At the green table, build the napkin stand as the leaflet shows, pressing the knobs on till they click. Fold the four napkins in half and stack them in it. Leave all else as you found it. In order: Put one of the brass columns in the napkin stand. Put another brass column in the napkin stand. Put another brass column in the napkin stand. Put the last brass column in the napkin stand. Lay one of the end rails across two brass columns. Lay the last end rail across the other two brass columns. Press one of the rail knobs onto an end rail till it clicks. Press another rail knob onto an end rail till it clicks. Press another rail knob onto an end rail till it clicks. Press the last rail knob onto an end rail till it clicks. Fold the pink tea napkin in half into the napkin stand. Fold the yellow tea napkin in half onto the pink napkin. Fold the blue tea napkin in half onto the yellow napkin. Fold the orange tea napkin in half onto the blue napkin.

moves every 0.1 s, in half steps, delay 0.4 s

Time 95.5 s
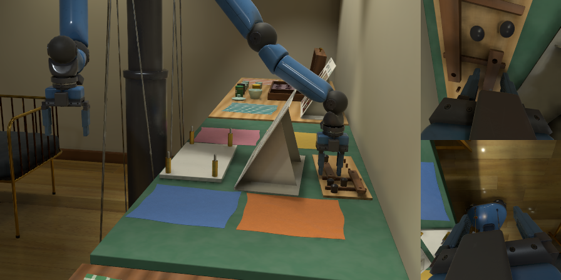C515 R406584595500600500400500500094e393537673 L601625639500600502401500511046e546520674

hold
L500500500500500500468
hold
hold
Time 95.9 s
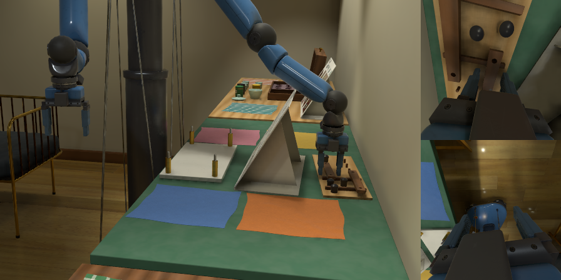C515 R406584595500600500400500500094e393537673 L601625639500600502401500511032e546520674

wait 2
L500494500
L500486500
L498476501
L498466501
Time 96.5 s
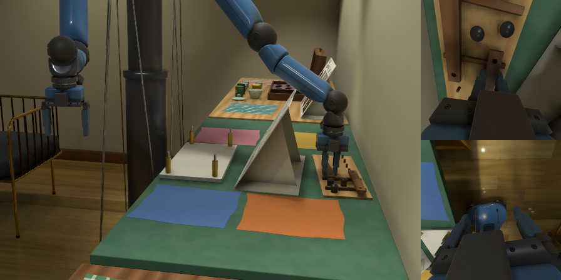C515 R406584595500600500400500500094e393537673 L601625639500600502401500511023e546520673

L499454503
L500446500
L497446499499500498500
L494448496500498494500
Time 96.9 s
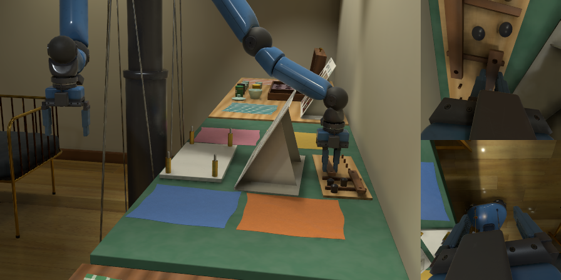C515 R406584595500600500400500500094e393537673 L601620639500600502401500511023e541525677

L491436493500496489500
L487420490501496487500
L485414489500496485500
L483414490500496485500
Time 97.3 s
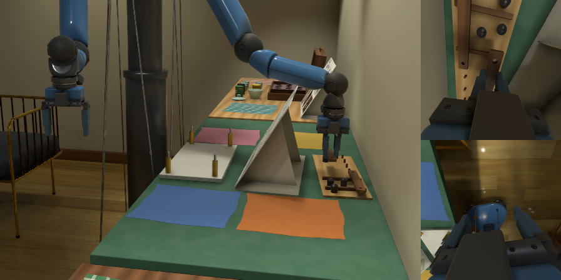C515 R406584595500600500400500500094e393537673 L601609639502600501401502511023e536529680

L484414492500496485500
L484414492500494485500
L481414491500494485500
L479414491499494483500
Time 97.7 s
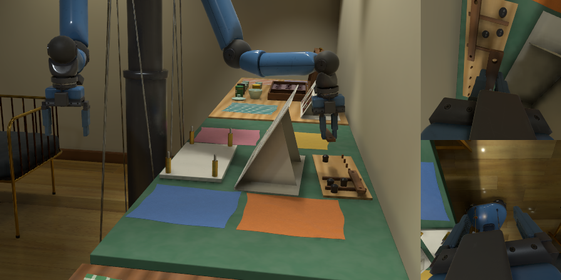C515 R406584595500600500400500500094e393537673 L597589636514599501401514507023e526535684

L475416493499492483500
L471418493499490483500
L466420491497488484500
L458428492495486483500
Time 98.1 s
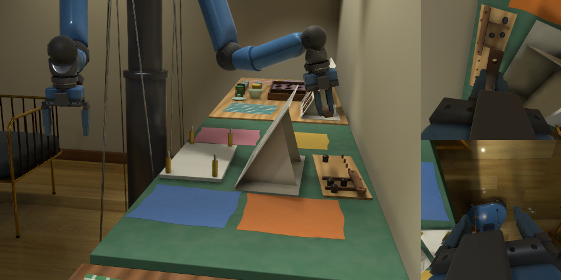C515 R406584595500600500400500500094e393537673 L593570635527596502404527503023e520537684

L448444494491484484500
L439464495488480488500
L436484497485476491500
L434502498483474496500
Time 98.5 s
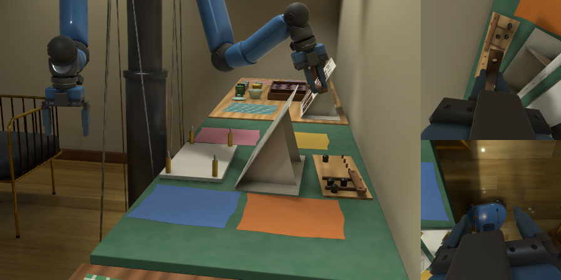C515 R406584595500600500400500500094e393537673 L585552633539592502408539493023e516538683

L434520498484474503500
L435530499483476505500
L435536499484474509500
L435540501486474513500
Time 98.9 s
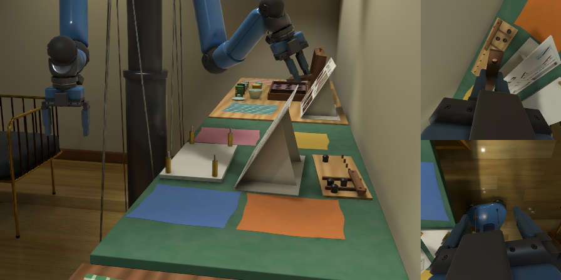C515 R406584595500600500400500500094e393537673 L571548632546589500414544473023e508540688

L435542501488474512500
L435544501488474514500
L438546502491474515500
L441546503494472516500
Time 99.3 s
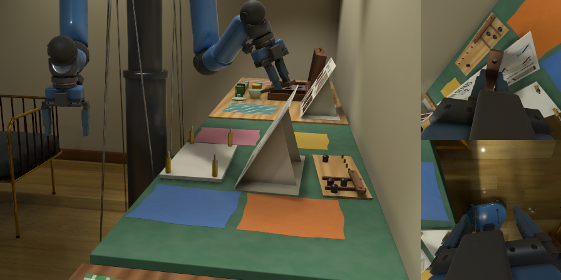C515 R406584595500600500400500500094e393537673 L556556632540591497420534451023e501542695

L440548501494472518500
L440548501494474518500
L442548503496474517500
L442550503496472517500
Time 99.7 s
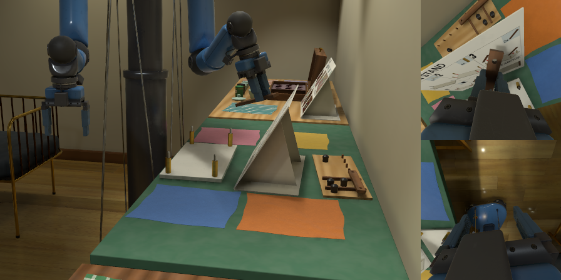C515 R406584595500600500400500500094e393537673 L542566632531595499429523433023e498543701

L440550501497472519500
L441550503499474518500
L441552503499474518500
L440552501498472516500
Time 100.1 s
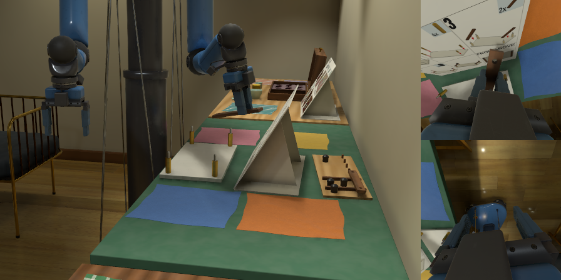C515 R406584595500600500400500500094e393537673 L529577633519598501442512419023e496543705

L440552501498472516500
L441550503499474518500
L445546504501476517500
L451542503499478513500
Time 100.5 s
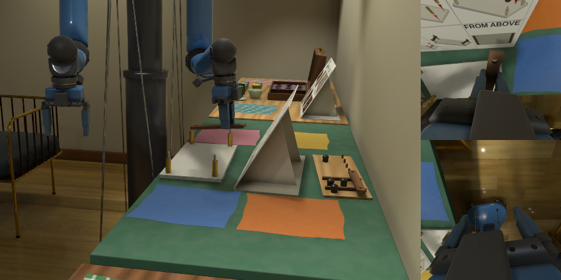C515 R406584595500600500400500500094e393537673 L516589633506600503460505409023e495543708

L463532500498482512500
L474522500499488509500
L487512501
hold
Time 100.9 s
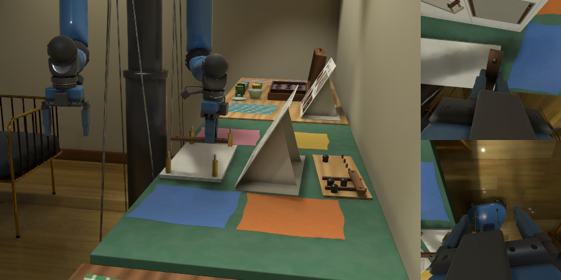C515 R406584595500600500400500500094e393537673 L503600634494600503477501403023e495543711

L498498501500500500500
hold
hold
L502506499
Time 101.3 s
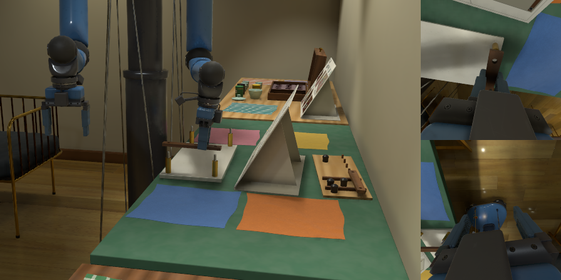C515 R406584595500600500400500500094e393537673 L500603634490599502483500402023e495543712

L501512497
L500514496
L501512497
L502506499
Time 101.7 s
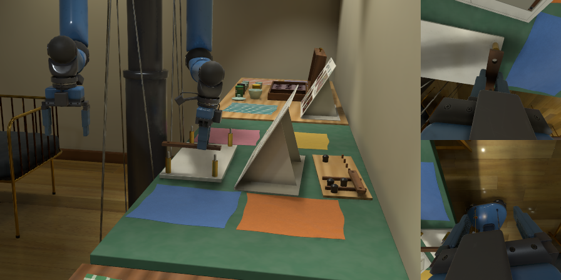C515 R406584595500600500400500500094e393537673 L500603634490599502483500401023e495543712

L500502500
hold
hold
L500500500
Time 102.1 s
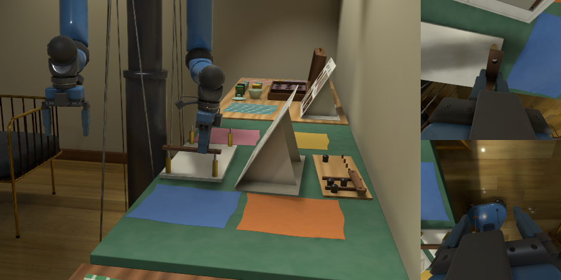C515 R406584595500600500400500500094e393537673 L500606633490599502483500402023e495543711

L500504500
L500508500
L500510500
L500510500
L500510500
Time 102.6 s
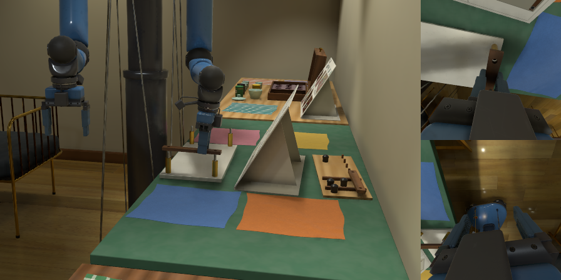C515 R406584595500600500400500500094e393537673 L500607633490599502483500401023e495543711

L500510500
L500510500
L500510500
L500510500
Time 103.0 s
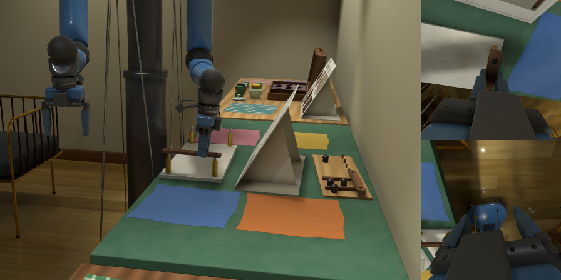C515 R406584595500600500400500500094e393537673 L500609633490599502483500402023e495543711

L500510500
L500508500
L500508500
L500500500
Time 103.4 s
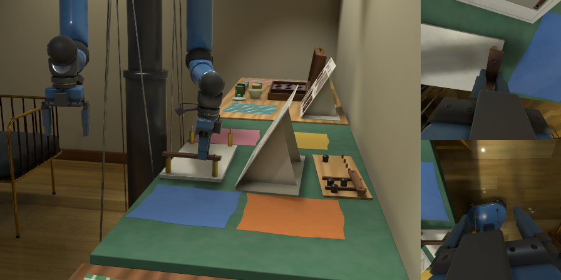C515 R406584595500600500400500500094e393537673 L500611633490599502483500402023e495543710

hold
hold
hold
hold
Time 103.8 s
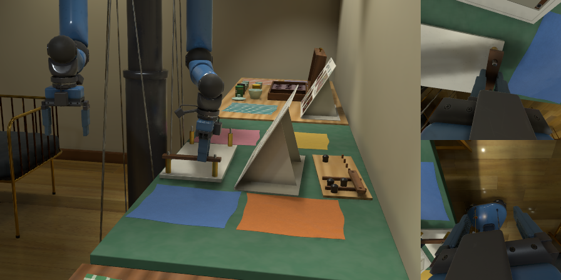C515 R406584595500600500400500500094e393537673 L500612633490600502483500402023e495543710

hold
L501498502500500500521
hold
hold
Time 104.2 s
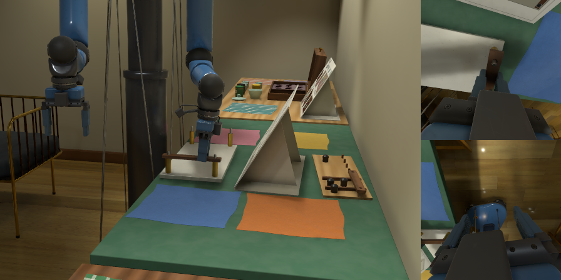C515 R406584595500600500400500500094e393537673 L500612633490599502483500402023e495543710

hold
hold
hold
L498496501
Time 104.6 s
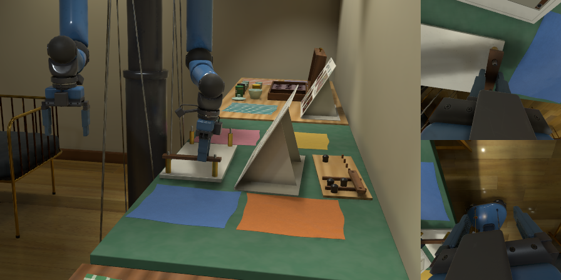C515 R406584595500600500400500500094e393537673 L500612633490599502483500402040e495543710

L498488501
L500470500498502496500
L502448499498508490500
L505428502496516486500
L510418504496522484500
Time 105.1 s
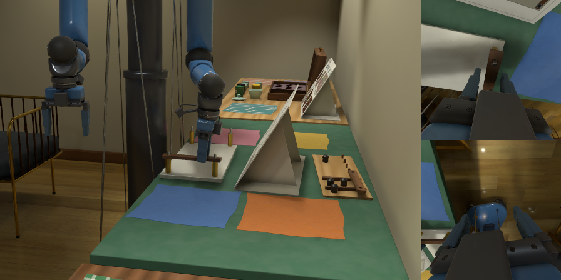C515 R406584595500600500400500500094e393537673 L500611633490599502483500402044e495543711

L516416506496526484500
L518422506495528483500
L515444505496520486500
L508476503500510494500
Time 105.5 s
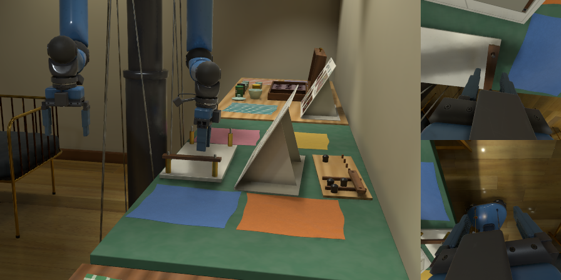C515 R406584595500600500400500500094e393537673 L501599633498600500474499403044e495543713

hold
L500500500
hold
R500504500 L500504500
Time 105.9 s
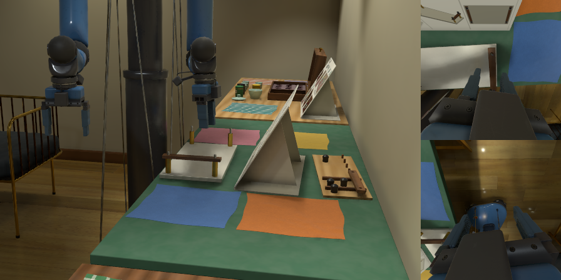C515 R406584595500600500400500500094e393537673 L504584634508600496458500409044e495543715

R500516500e500516500 L500516500e500516500
R500532500e500534500 L500532500e500534500
R500544500e500544500 L500546500e501542502
R500548500e501542502 L500550500e501542502
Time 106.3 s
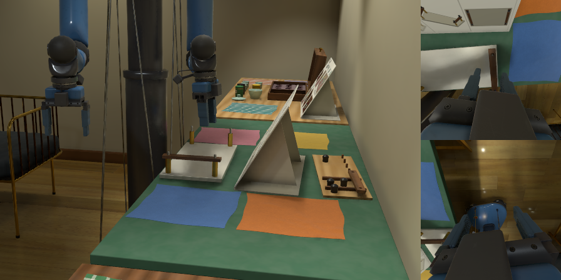C515 R406584595500600500400500500094e393537673 L504584634508600496458500409044e495543714

R500548500e501542502 L500546500e501540502
R500542500e500540500 L500540500e500540500
R501536502e500540500 L500536500e500540500
R501532502e500540500 L500532500e499540498
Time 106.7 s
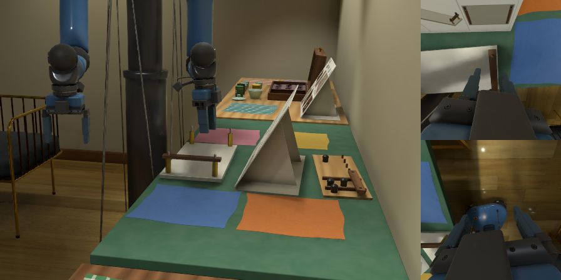C515 R406592595500600500400500500094e393545673 L504593634508600496458500409044e495551715

R498520501e499534498 L500520500e501534497
R500506500
hold
hold
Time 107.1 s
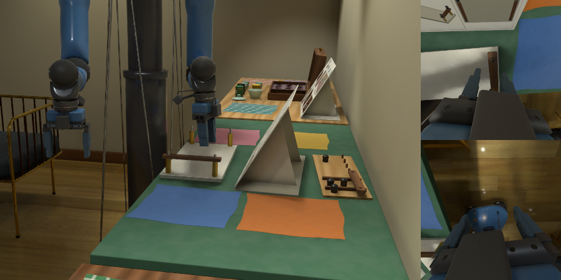C515 R406601595500600500400500500094e393554673 L504602634508600496458500409044e495560715

hold
hold
L515484500498504496500
L533466497494508492500
